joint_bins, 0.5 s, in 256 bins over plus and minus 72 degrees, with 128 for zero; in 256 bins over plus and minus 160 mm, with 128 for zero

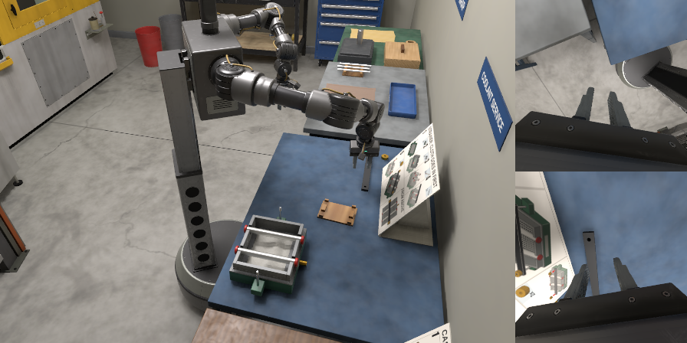R joints 85 41 -110 83 -57 1 63, 577 -325 962, 9 15 -98, -93 36 -4, 44. L joints 90 30 -117 123 -67 -14 116, 402 216 982, 0 0 -100, -89 -45 0, 26. Torso joints 891. Base. Camera -134 -1474 1954, 18 77 -62, 97 -25 -3

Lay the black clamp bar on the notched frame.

118 113 131 98 133 135 132 103 128 128 128 128 128 128 128 61 128 128 128 128
